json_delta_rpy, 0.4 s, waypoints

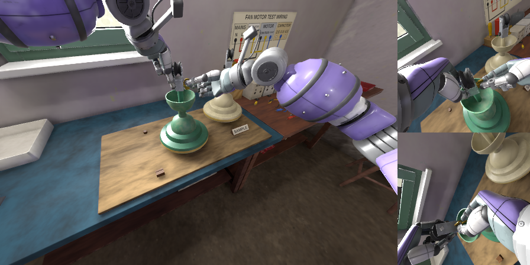R 607 -104 256, 25 96 -10, 72 -25 -65, 4, tips 15 33 124, 16 61 125, 6 43 73, -10 40 65. L 617 -51 262, -3 -21 -98, -99 13 0, 0, tips 15 -37 124, 16 -59 126, 7 -45 62, -10 -43 56. Base. Camera 202 -22 422, 72 -19 -67, -26 -97 0

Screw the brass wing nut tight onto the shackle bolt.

{"right": {"position": {"x": -0.2, "y": 0.1, "z": 0.8}, "rotation": {"roll": 5.4, "pitch": 23.9, "yaw": -1.4}, "grip": 0.06, "thumb": {"thumb_x": -0.1, "thumb_y": -2.1, "thumb_z": 0.3}, "index": {"index_x": -0.5, "index_y": 1.5, "index_z": 0.3}, "middle": {"middle_x": 0.0, "middle_y": -0.1, "middle_z": 1.9}, "ring": {"ring_x": 0.5, "ring_y": 0.0, "ring_z": 1.5}}, "left": {"position": {"x": -0.2, "y": 0.4, "z": 0.3}, "thumb": {"thumb_x": 2.8, "thumb_y": -8.5, "thumb_z": -2.3}, "index": {"index_x": 2.7, "index_y": 14.8, "index_z": -5.8}, "middle": {"middle_x": 0.0, "middle_y": -0.1, "middle_z": 0.0}, "ring": {"ring_x": 0.0, "ring_y": 0.8, "ring_z": 0.5}}, "base": {"forward": 0.2, "left": 0.4, "turn_left": 0.0}}
